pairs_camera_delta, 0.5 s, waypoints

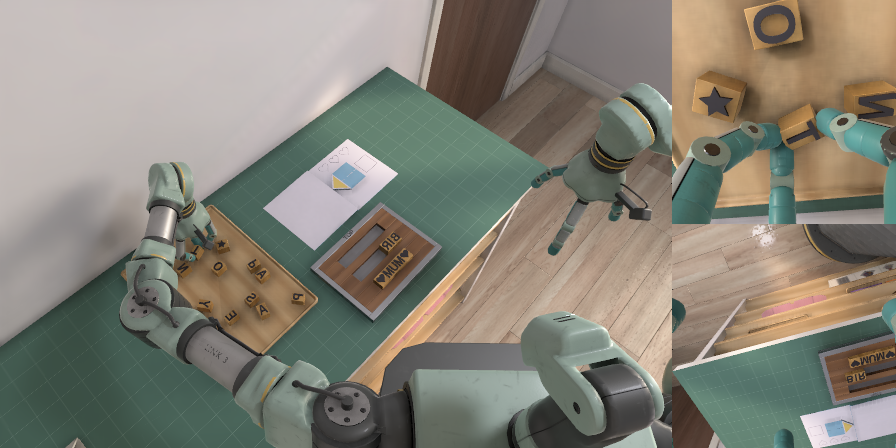R 414 -17 894, -1 54 84, -100 -2 0, 142, tips 0 -82 147, 71 41 147, -71 41 147. L -323 48 1176, 0 54 84, -35 79 -51, 19, tips 0 34 147, 8 -5 147, -7 -6 147. Base. Camera 1046, 1 -54 -84

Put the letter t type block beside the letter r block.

R: position x=+0 y=+0 z=+0 rotation rx=+0.1 ry=-0.1 rz=+0.0 | L: position x=+0 y=-11 z=-17 grip=-15 thumb thumb_x=+0 thumb_y=-10 thumb_z=-3 index index_x=-2 index_y=+5 index_z=-3 middle middle_x=+4 middle_y=+7 middle_z=-3 | base forward=+0 left=+0 turn_left=+0.0
